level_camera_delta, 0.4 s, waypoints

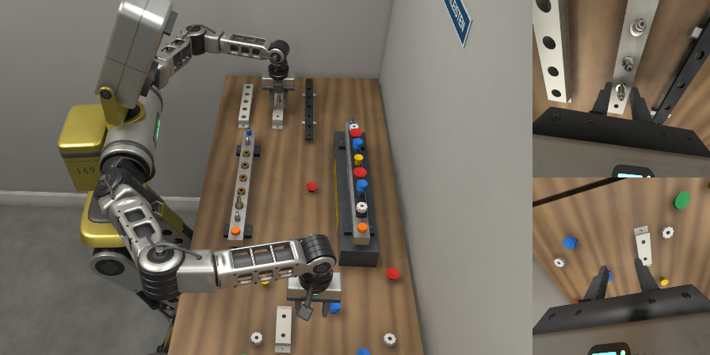R 85 981 561, 0 100 0, -100 0 6, 46. L 26 1063 1422, 0 100 0, 100 0 -7, 32. Base. Camera 1113, -1 71 70, 100 2 0

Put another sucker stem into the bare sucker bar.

R500500500 L500500500500499500468 B500500500
